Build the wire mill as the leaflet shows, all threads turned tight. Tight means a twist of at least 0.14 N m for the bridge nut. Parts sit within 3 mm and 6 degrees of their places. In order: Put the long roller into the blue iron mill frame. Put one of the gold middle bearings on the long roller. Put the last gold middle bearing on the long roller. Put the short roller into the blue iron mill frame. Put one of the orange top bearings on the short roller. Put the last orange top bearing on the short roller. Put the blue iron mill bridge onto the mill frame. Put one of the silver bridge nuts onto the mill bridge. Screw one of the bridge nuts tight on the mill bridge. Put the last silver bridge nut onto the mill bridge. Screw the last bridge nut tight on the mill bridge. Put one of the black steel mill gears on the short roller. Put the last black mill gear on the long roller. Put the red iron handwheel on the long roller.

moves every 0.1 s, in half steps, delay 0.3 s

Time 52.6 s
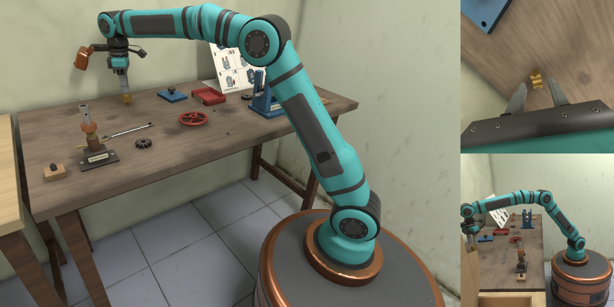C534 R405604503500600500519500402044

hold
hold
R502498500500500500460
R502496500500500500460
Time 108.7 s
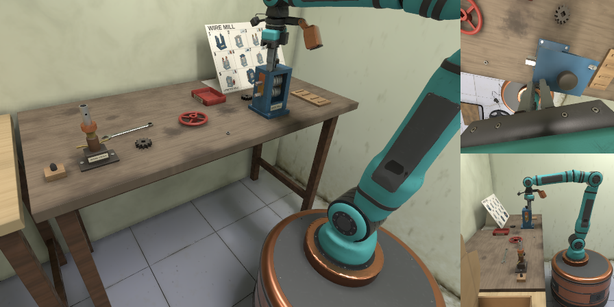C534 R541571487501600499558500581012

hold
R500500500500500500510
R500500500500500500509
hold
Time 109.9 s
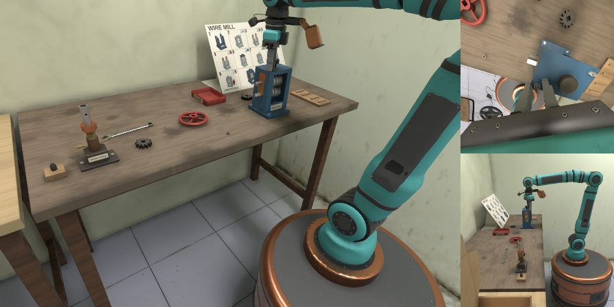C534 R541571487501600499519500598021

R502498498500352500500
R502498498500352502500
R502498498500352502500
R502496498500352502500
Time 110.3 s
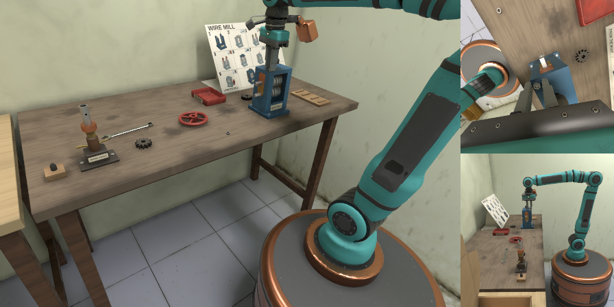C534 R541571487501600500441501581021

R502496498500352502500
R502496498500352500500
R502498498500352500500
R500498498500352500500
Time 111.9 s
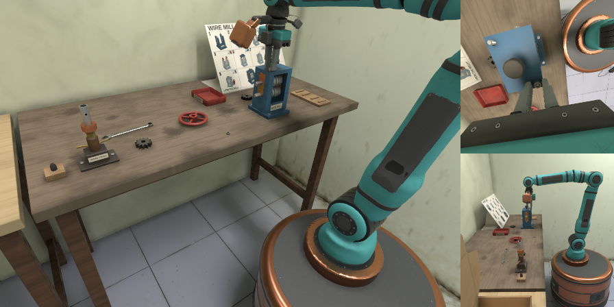C534 R541570487500600500573500432021

hold
hold
hold
hold
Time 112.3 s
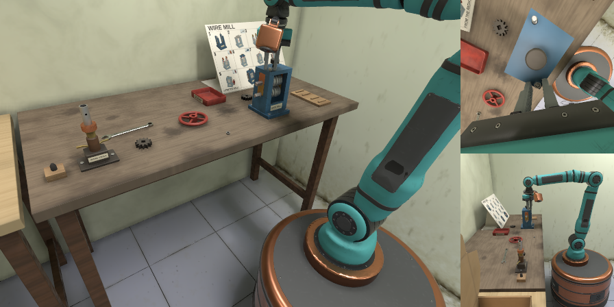C534 R541570487500600500599500483021

R502498498500500500479
R502500498500508500500
R504500498500546500500
R502500498500592500500
R502500498500628500500
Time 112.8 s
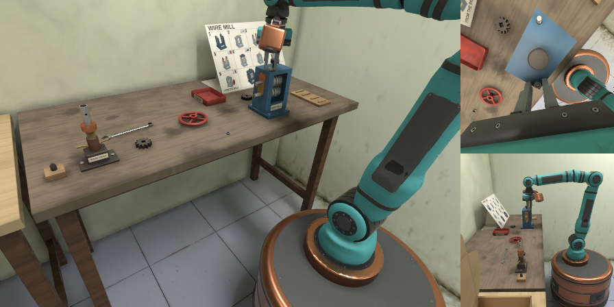C534 R541570487500600500599500484012

R502500498500644500500
R502500498500648500500
R502500498500648500500
R502500498500648500500
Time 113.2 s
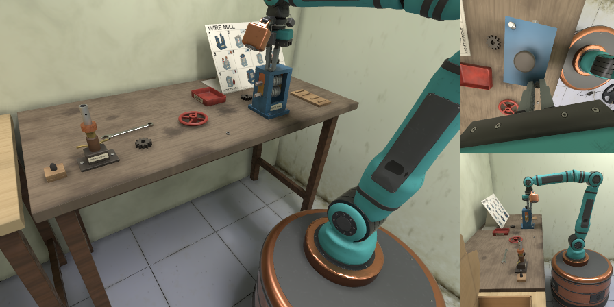C534 R541570487500600500574500432012

R502500498500648500500
R502500498500648500500
R502500498500648498500
R502500498500648498500
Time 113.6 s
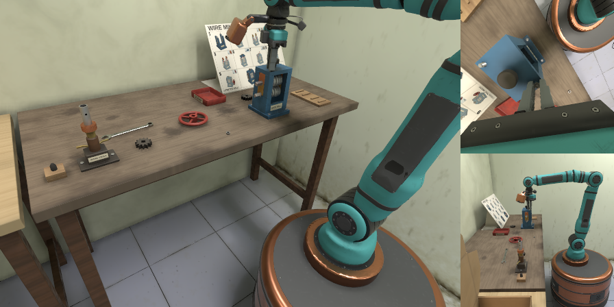C534 R541570487500600500499500400012

R502500498500648498500
R502500498502648498500
R502500498502648498500
R502500498502648498500
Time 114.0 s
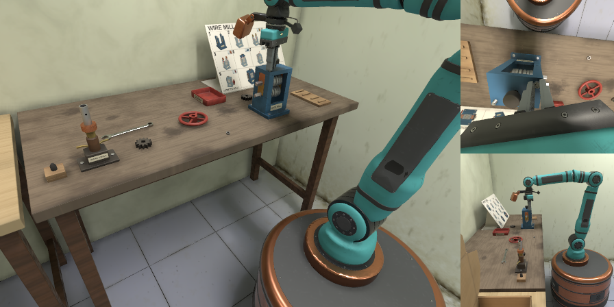C534 R541571487500600499426500433012

R502500498500648498500
R502500498500648498500
R502500498500648498500
R502500498500648498500
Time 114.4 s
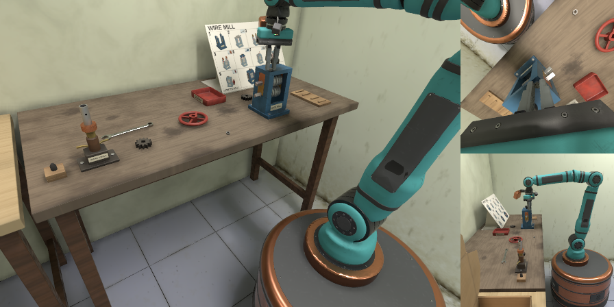C534 R541571487500600500400500510012

R502500498500648498500
R502500498500648498500
R502500498500648498500
R502500498500648498500
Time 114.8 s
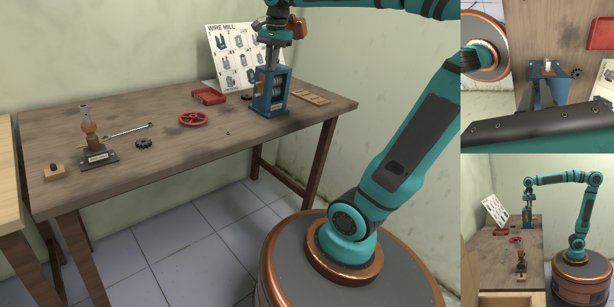C534 R541571487500600500440500580012

R502500498500648500500
R502500498500644500500
R502500498500610500500
R502500498498564500500
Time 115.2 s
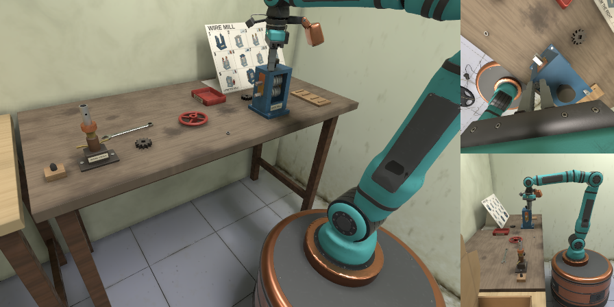C534 R541571487500600500519500598012

hold
hold
R502500498500502500500
hold
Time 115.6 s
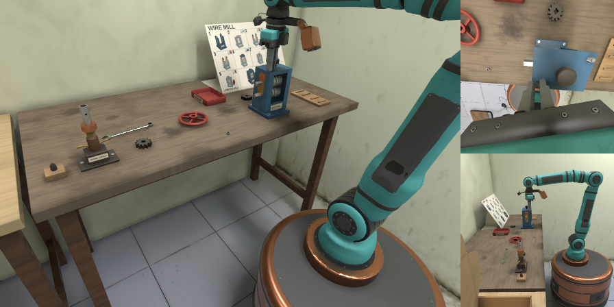C534 R541571487500600500562500578012

hold
hold
R502500498500498500510
R502500498500498500509
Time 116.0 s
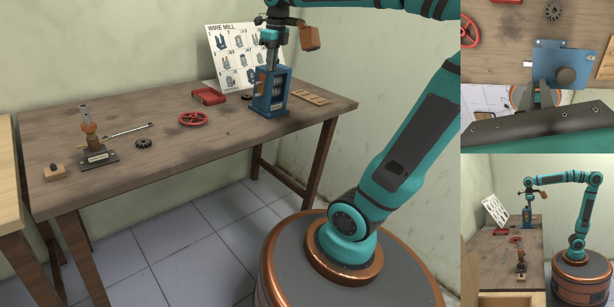C534 R541571487500600500563500577012

hold
hold
R500496498500482500500
R500496498500440500500
R500498498500396500500
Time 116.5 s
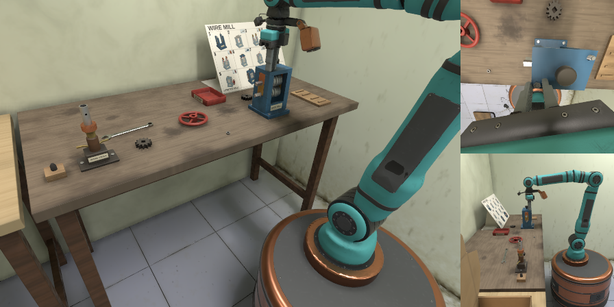C534 R541571487500600500563500578021

R502498500500368500500
R502498500500356500500
R502498498500354500500
R500498498500352500500
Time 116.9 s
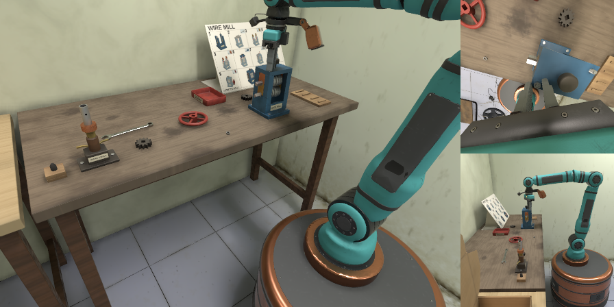C534 R541571487500600500523500597021

R500498498502352500500
R500498498502352500500
R502498498500352500500
R502498498500352500500
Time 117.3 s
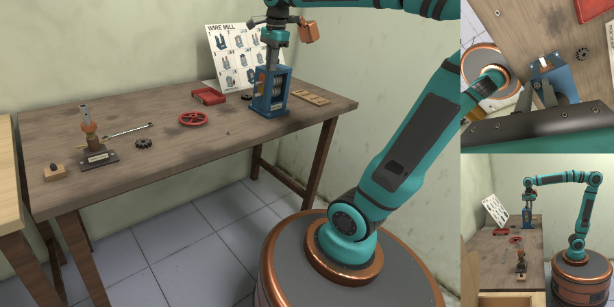C534 R541571487500600499444501583021

R502498498500352502500
R502498498500352502500
R502498498500352502500
R502498498500352500500
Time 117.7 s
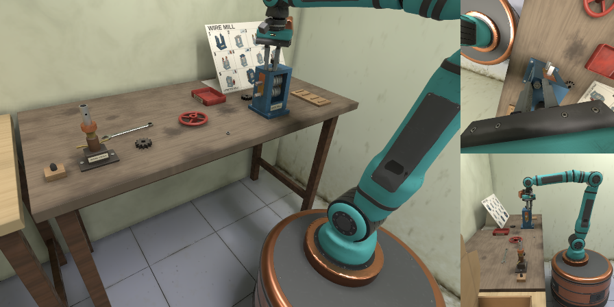C534 R541571487501600500401501515021

R500498498500352500500
R500498498500352502500
R500498498498352502500
R502498498498352502500
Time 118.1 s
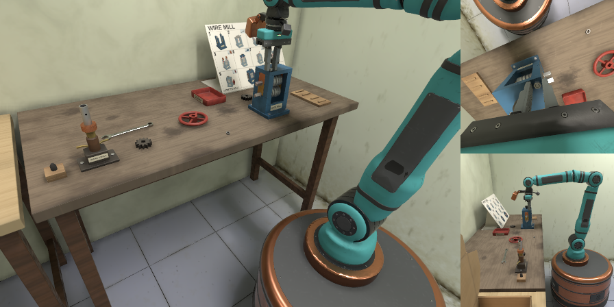C534 R541571487501600500423501437021

R502498498500352500500
R502496498500352500500
R502496498500352500500
R500498500498352500500
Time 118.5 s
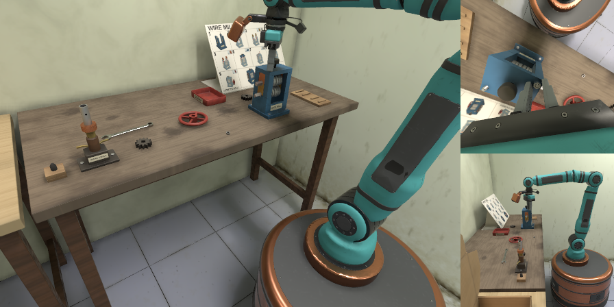C534 R541571487500600500495500400021

R500498500498352500500
R500498500498352500500
R502498498500364500500
R502498498500404500500
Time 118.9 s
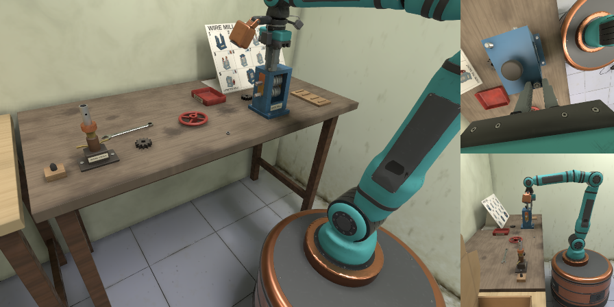C534 R541571487500600500570500429021

R502498498500448500500
hold
hold
hold
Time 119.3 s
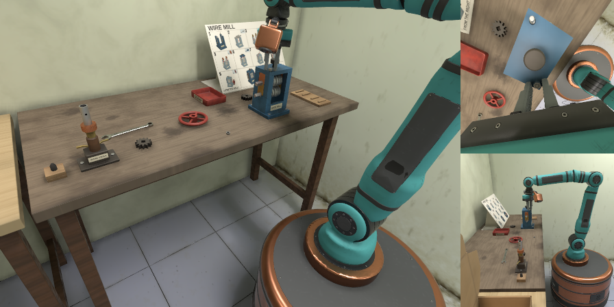C534 R541571487500600500598500482021

R500498498500500500479
hold
R500498496500508500500
R500498496500546500500
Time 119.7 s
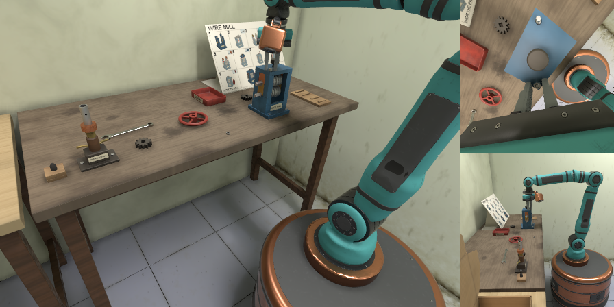C534 R541571487500600500599500484015

R500498496500590500500
R500498496500626500500
R500498496500644500500
R500498496500648500500
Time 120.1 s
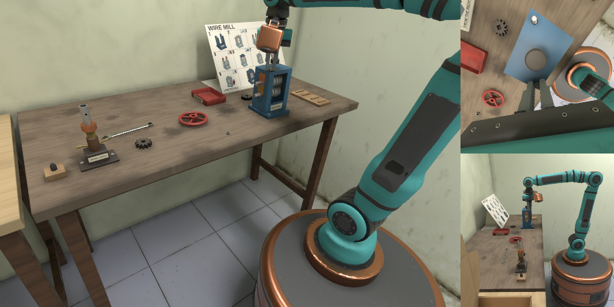C534 R541571487500600500594500466012

R500498498500650500500
R500498498502648500500
R500498498502650500500
R500498498502648500500
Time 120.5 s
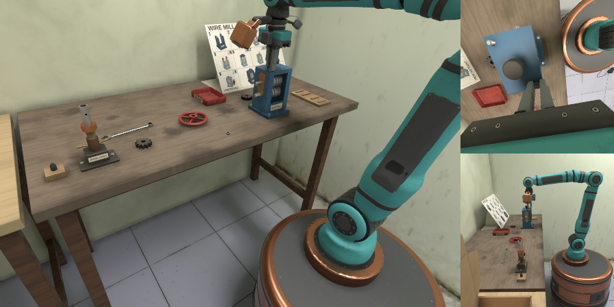C534 R541571487500600500540499409012

R500498498502650500500
R500498498502648500500
R500498498502648500500
R500498498502648500500
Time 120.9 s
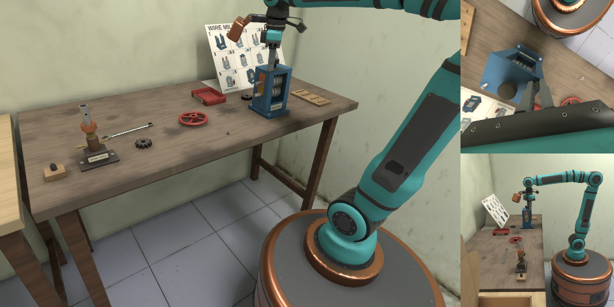C534 R541571487500600499460500408012

R500498498502648500500
R500498498500648498500
R500498498500648498500
R500498498500648498500
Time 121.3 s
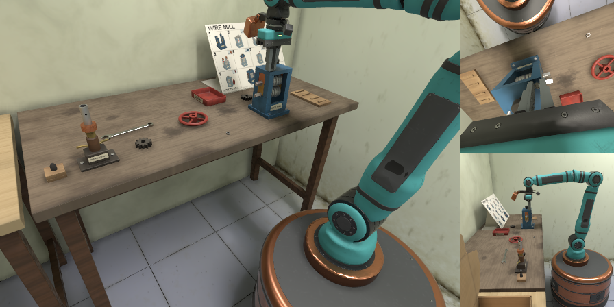C534 R541571487500600500405500468012

R500498498500648498500
R500498498500648498500
R502498498500648498500
R502498498500648498500
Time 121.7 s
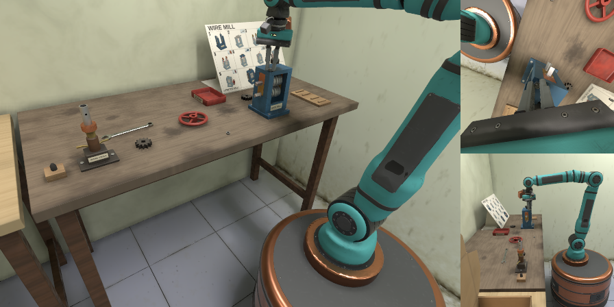C534 R541571487500600500413500549012

R502498498500648498500
R502498498500648498500
R502498498500648500500
R502498498500644500500
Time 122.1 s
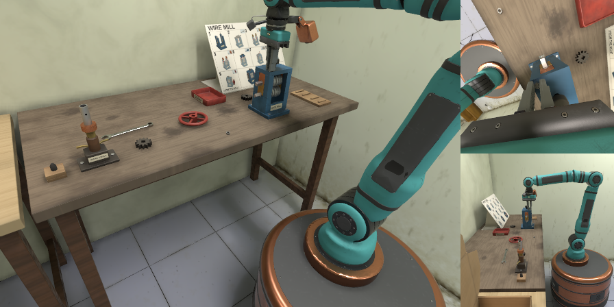C534 R541571487500600500477500597012

R502498498500610500500
R502498498500566500500
hold
hold
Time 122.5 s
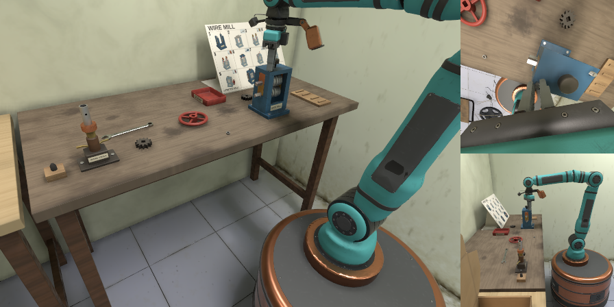C534 R541571487500600500553500585012

hold
hold
R502498496500500500510
R502498496500500500509
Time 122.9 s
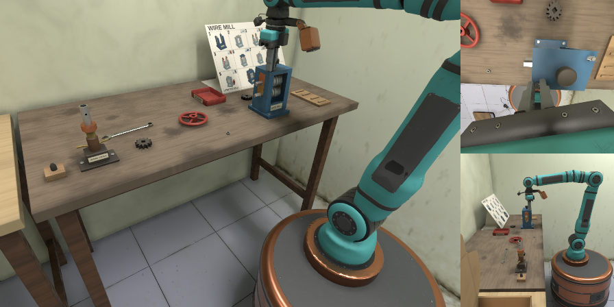C534 R541571487500600500563500578012

hold
R500498498
R500498500500482500500
R500498500500440500500
R502498498500396500500
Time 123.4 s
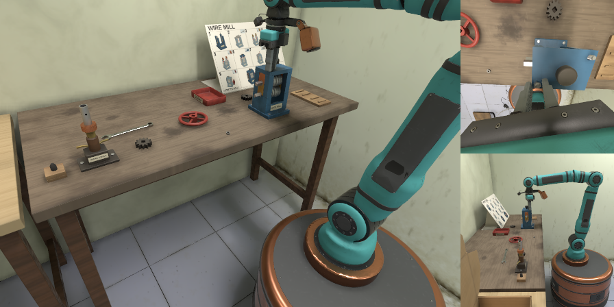C534 R541571487500600500563500578021

R502498498500368500500
R502498498500356500500
R500498498500352500500
R500498498500352500500
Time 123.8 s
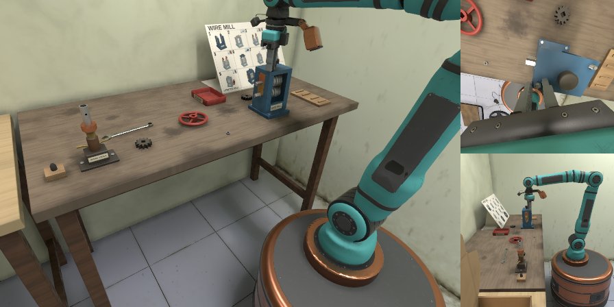C534 R541571487500600500533500595021

R500498498500352500500
R502498498500352500500
R502498498500352500500
R502498498500352502500
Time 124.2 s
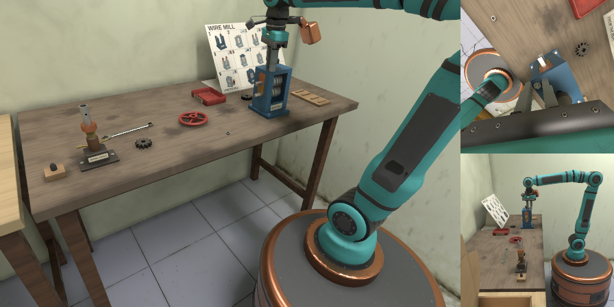C534 R541571487500600499453501588021

R502498498500352502500
R502498498500352502500
R502498498500352502500
R500498498500352502500
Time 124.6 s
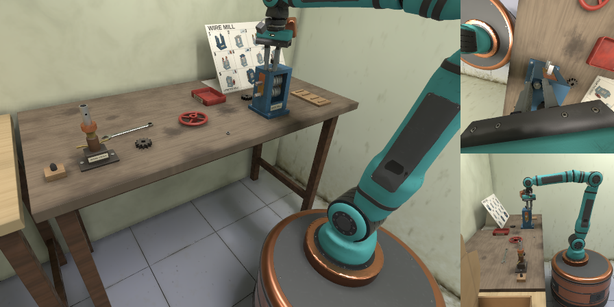C534 R541571487501600499403501525021

R500498498500352502500
R500496498500352502500
R502496498500352500500
R502498498500352500500
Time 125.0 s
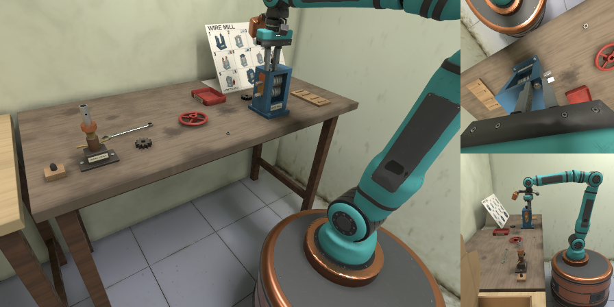C534 R541571487501600500417500445021

R502498498500352500500
R502498500498352500500
R500498500498352500500
R500498500498354500500
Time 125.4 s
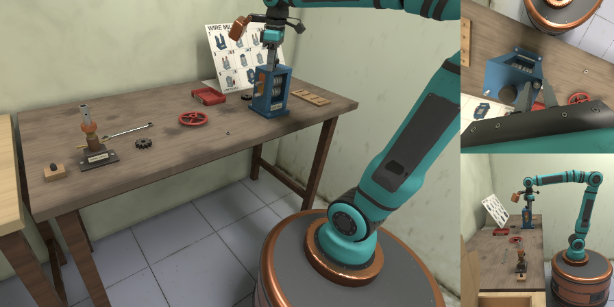C534 R541571487501600500485500401021

R500498498498354500500
R502498498500352500500
R502498498500362500500
R502498498500402500500
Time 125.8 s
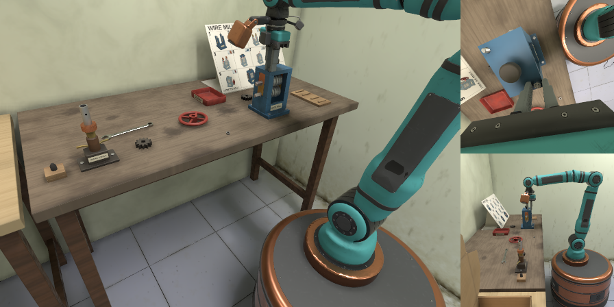C534 R541571487501600500562500422021

hold
hold
hold
hold
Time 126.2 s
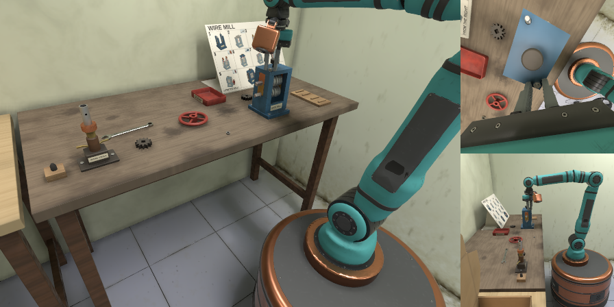C534 R541571487500600500598500480021

R500498498500500500479
hold
R500498500498506500500
R500498500498546502500
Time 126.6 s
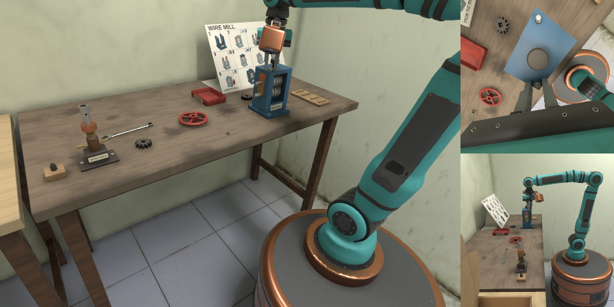C534 R541571487501600500599500484017

R500498500500590502500
R500498500500628500500
R500498500500644500500
R500498500500648500500
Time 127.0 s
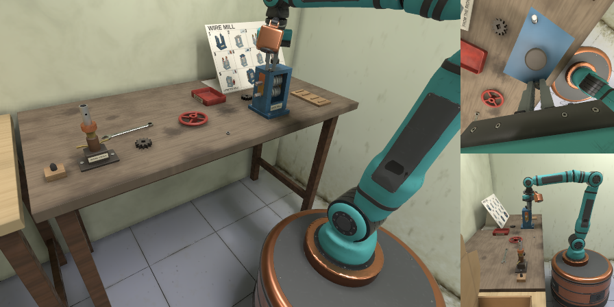C534 R541571487500600499594500466012

R502498498502648500500
R502498498502648500500
R502498498502648500500
R502498498502648498500
